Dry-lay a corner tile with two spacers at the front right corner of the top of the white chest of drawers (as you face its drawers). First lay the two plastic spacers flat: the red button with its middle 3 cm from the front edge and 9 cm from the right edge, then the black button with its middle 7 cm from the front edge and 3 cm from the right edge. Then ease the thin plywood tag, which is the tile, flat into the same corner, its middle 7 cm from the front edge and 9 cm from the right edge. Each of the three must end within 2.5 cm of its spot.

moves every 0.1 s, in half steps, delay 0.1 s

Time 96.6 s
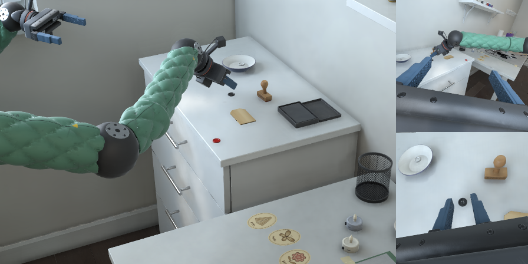C531 R513722689554568550568500426033e443682541 L402677691589507455455509411110e258752692

L501496496
R498496498500500500500
hold
R500498500
R502504500 L498498498
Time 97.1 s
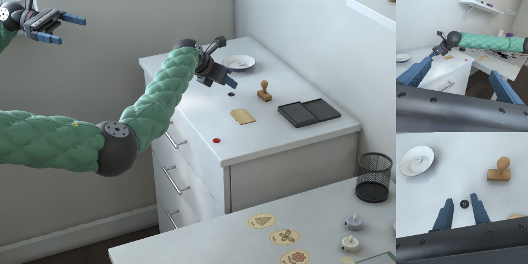C531 R513723689554568550568500427033e443682541 L402677691589507455455509411110e258752693

R506512503
R507520505
R505522505 L498496498
R504520503
R500516500
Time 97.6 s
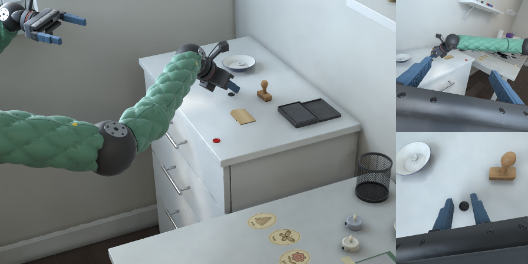C531 R515728691554568550568500427033e442684544 L402677691589507455455509411110e258752693

R498512498
R499508496
hold
hold
R498498498500500500497
hold
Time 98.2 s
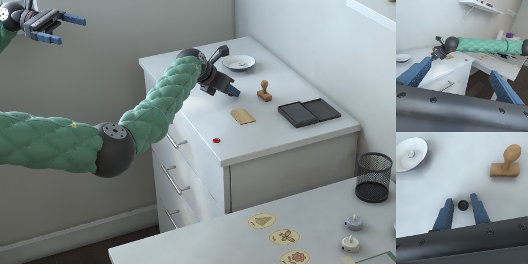C531 R515730691554568550568500427033e441685544 L402677691589507455455509411110e258752692

hold
R500498498500500500497
hold
R500498498500500500497
hold
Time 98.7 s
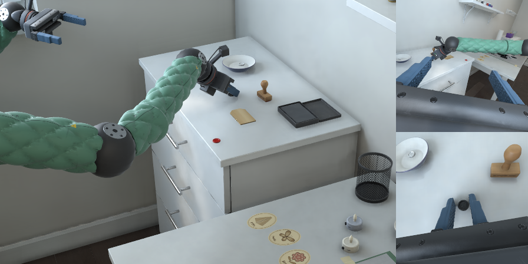C531 R515730691554568550568500427025e441685544 L402677691589507455455509411110e258752693

R498498498500500500497
hold
R498498498500500500497
hold
R498498498500500500497
R498496498
R499486496
R499476494
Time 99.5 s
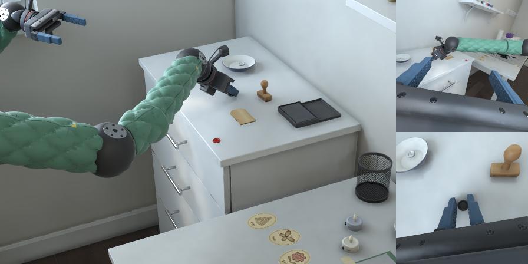C531 R515730691554568550568500427021e441685544 L402677691589507455455509411110e258752693

R499470492
R499474492
hold
R498492498
hold
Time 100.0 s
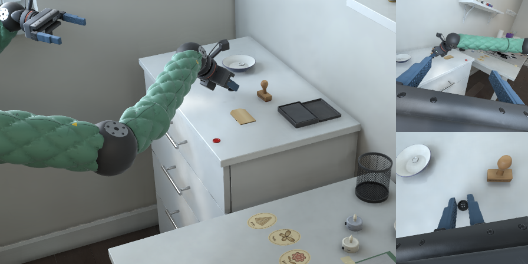C531 R515726690554568550568500427021e442683543 L402677691589507455455509411110e258752693

hold
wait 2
R499492484500502500497
R499490467
R501488443500504500500
R502486425500506500500 L499496496
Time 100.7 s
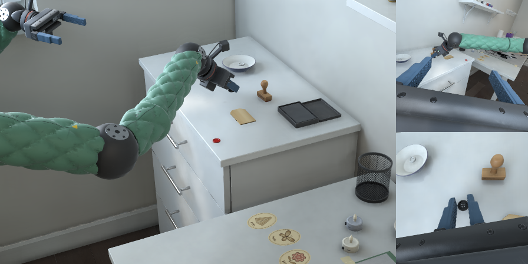C531 R515725686555568549567500426021e443683540 L402677691589507455455509411110e258752693

R503488407500510500500
R502490397500512500500
R503494391500512500500
R503494391502514502500e499516419
R505496391500514502500e495516418
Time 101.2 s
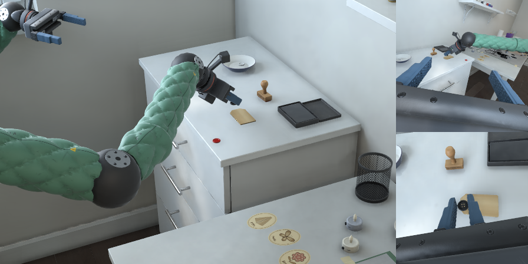C531 R517722657560568543558500419021e446686512 L402677691589507455455509411110e258752692

R502498395500514500500
R503498401500512500500
R503500405500512500500
R503502415500510500500
R502504421500508500500
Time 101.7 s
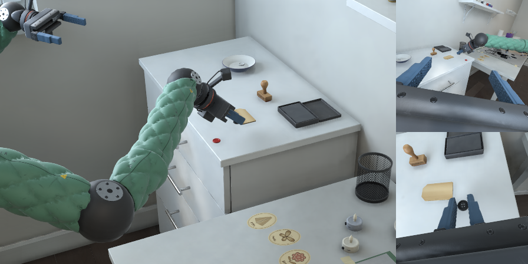C531 R517723631564568536549500413021e444687491 L402677691589507455455509411110e258752693

R503504430500506500500
R502508438
R500512449
R501514458
R501518470
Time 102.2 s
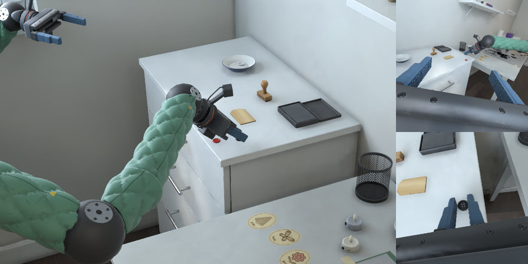C531 R518726617565568534547500412021e442687479 L402677691589507455455509411110e258752693

R499518482
R497516491
R499512496
hold
hold
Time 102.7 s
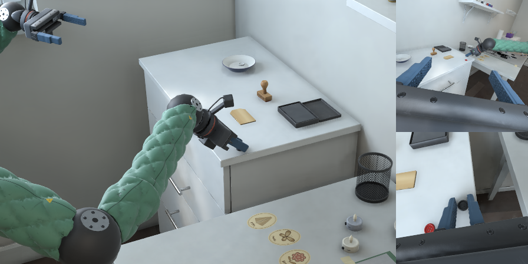C531 R518730614565568534547500412021e440689476 L402677691589507455455509411110e258752693

hold
hold
hold
R498498502
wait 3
R498498498500502500512
hold
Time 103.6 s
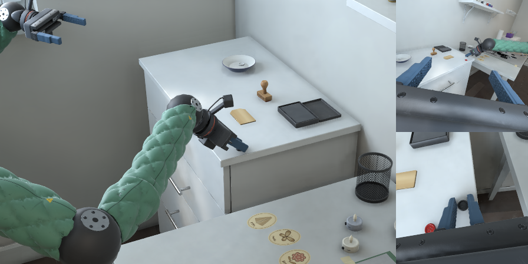C531 R518730614565568534547500411021e440689476 L402677691589507455455509411110e258752693

R498498500500500500500
hold
hold
hold
R500486498500500500540
R500472502500500500540
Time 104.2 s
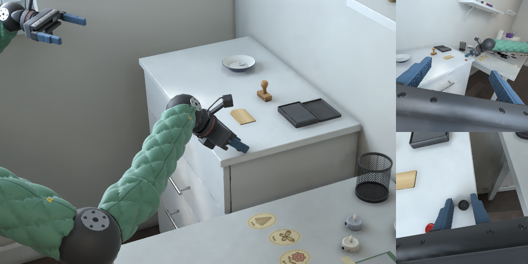C531 R518730614565568534546500411054e440689476 L402677691589507455455509411110e258752693

R497456516500502500540
R494452536500502500535
R494458562500504500500
R493472584500506500500 L498498500
R493486596500508500500
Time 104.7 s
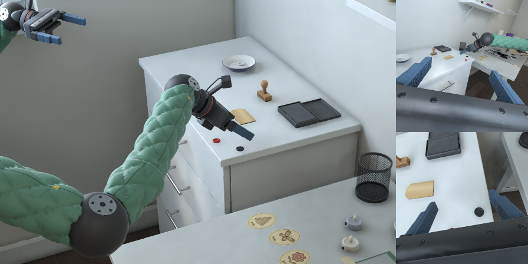C531 R517721627566568532544500410108e444686489 L402677691589507455455509411110e258752693

R495492596500508500500
R496498587500506500500
R498502579500506498500
R502504565
R504506551502504500500 L499496496
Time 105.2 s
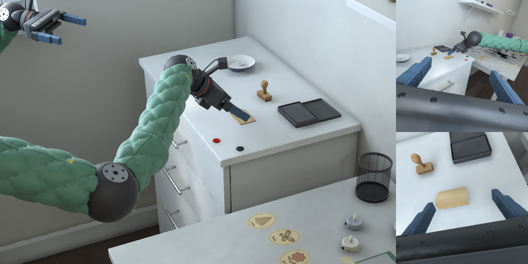C531 R517721650568568528538500408108e445687513 L402677691589507455455509411110e258752693

R507504535
R505502521
R501498508
R500498500
hold
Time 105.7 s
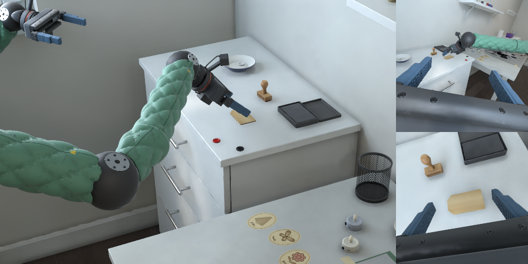C531 R518723656568568527537500407108e445688519 L402677691589507455455509411110e258752693

hold
R498496498
hold
L498496498
R499496496
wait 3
R504504499
R508514499
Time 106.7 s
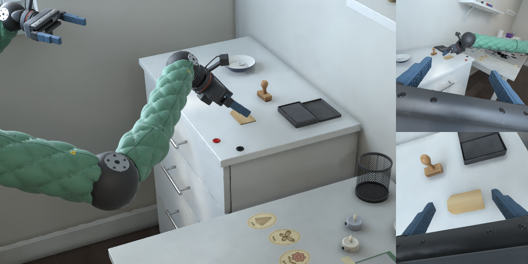C531 R519723656568568527537500407108e445688519 L402677691589507455455509411110e258752693

R508520501
R506522501
R504520501
R502516498
R500510498
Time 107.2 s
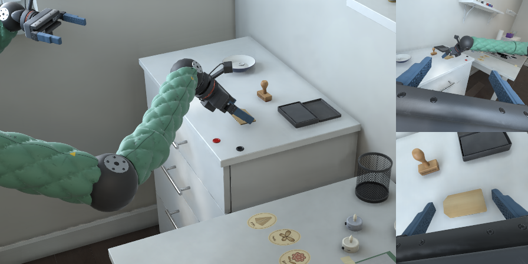C531 R521729656568568527537500407108e444690521 L402677691589507455455509411110e258752693

R498508498
hold
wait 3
R498498498500500500471
hold
hold
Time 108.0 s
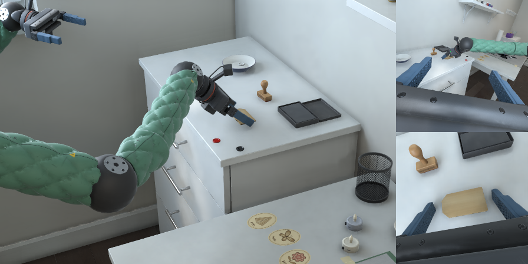C531 R521730656568568527537500407108e444690521 L402677691589507455455509411110e258752693

hold
hold
hold
R498496498500500500494
R499486496
R499474494
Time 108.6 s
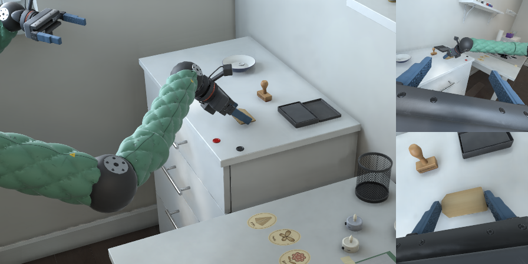C531 R520730656568568527537500407083e444690521 L402677691589507455455509411110e258752693

R499470494
R497474493
R497484495
hold
hold
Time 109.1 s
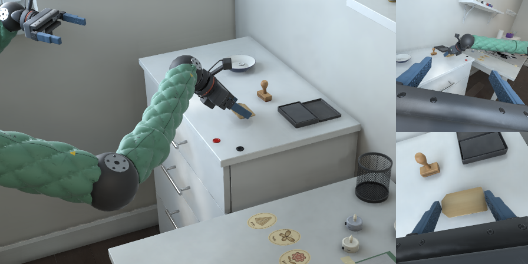C531 R520726655568568527537500407083e445688520 L402677691589507455455509411110e258752693

hold
R495492483
R487488466
R479486444
R473488429
R470494422
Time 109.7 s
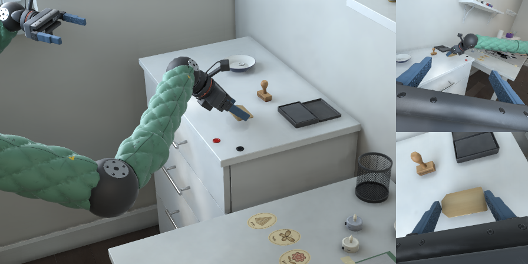C531 R517724647568568527537500407083e445689508 L402677691589507455455509411110e258752693

R471500429
R476508437
R481512452
R487516470
R495514483
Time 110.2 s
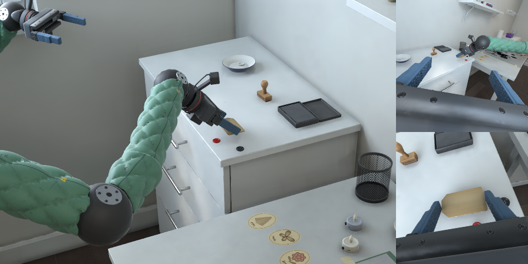C531 R511726632568568527537500407083e443691493 L402677691589507455455509411110e258752693

R497508491500498500500
hold
hold
hold
R498496498
hold
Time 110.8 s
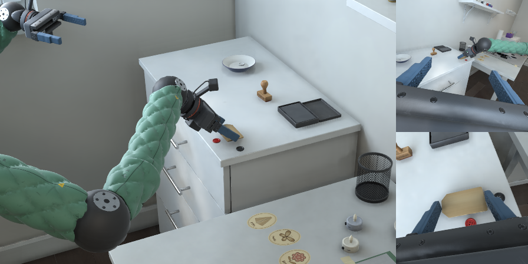C531 R510728630568568528538500407083e443691492 L402677691589507455455509411110e258752693

R498504498
R498510498
R498512498
R500508498
hold
hold
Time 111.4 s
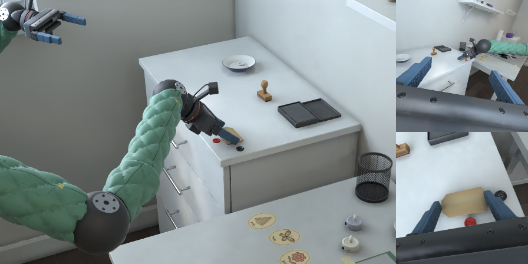C531 R510730630568568528538500407083e442692492 L402677691589507455455509411110e258752693

hold
R498498498500502500510
R498498498500502500505
hold
hold
hold
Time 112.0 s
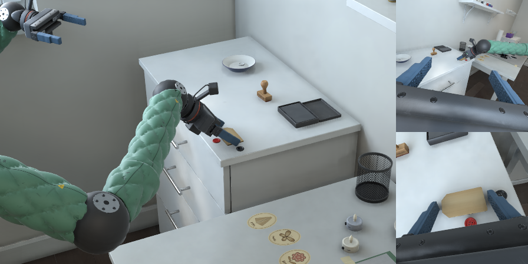C531 R510730630568568527537500407088e442692493 L402677691589507455455509411110e258752693

hold
R498490498
R498476498
R495458495
R487440492
R472424487
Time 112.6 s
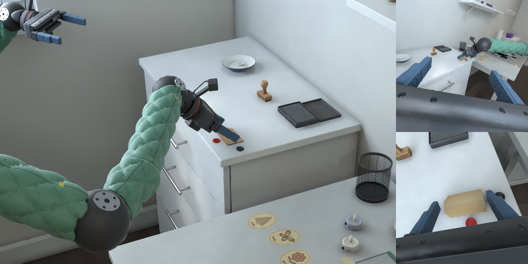C531 R510725630568568527537500407088e443689491 L402677691589507455455509411110e258752693

R451422478
R439426474
R434432471
R439444474
R451454478
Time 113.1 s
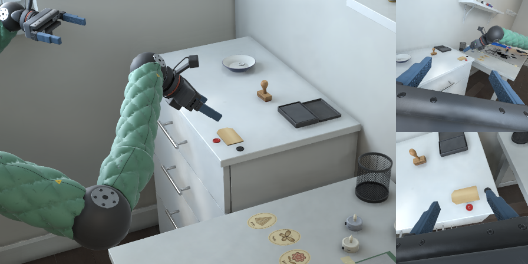C531 R497707625568568527537500407088e444684485 L402677691589507455455509411110e258752693

R464464484
R474474488
R485486494
R492492497
hold
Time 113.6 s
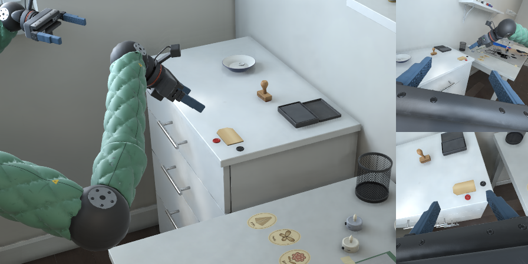C531 R488699621568568527537500407088e445681482 L402677691589507455455509411110e258752693

hold
hold
hold
hold
hold
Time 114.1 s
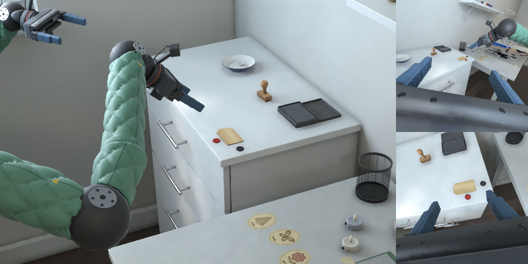C531 R488699621568568527537500407088e445681482 L402677691589507455455509411110e258752693

hold
hold
hold
hold
hold
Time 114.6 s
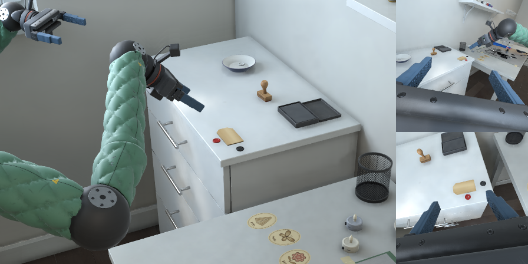C531 R488699621568568527537500407088e445681482 L402677691589507455455509411110e258752693

done
